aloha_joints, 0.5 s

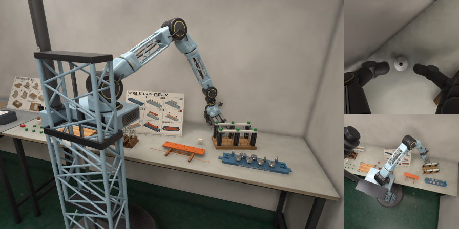R joints 24 54 -11 96 26 17 71, 710 -407 32, 21 -15 -97, -56 -83 0, 48, tips 0 -37 158, 30 124 157, 0 34 160, -30 124 157. Torso joints 575. Base. Camera -694 -687 653, 85 38 -36, 41 -91 2
[0.419, 0.945, -0.187, 1.682, 0.458, 0.291, 1.236, 0.31, 0.000, -0.037, 0.158, 0.030, 0.124, 0.157, 0.000, 0.034, 0.160, -0.030, 0.124, 0.157, 0.575, 0.000, 0.000, 0.000]

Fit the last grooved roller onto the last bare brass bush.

[0.430, 0.966, -0.174, 1.674, 0.463, 0.271, 1.227, 0.29, 0.000, -0.034, 0.158, 0.030, 0.124, 0.158, 0.000, 0.031, 0.160, -0.030, 0.125, 0.157, 0.575, 0.000, 0.000, 0.000]
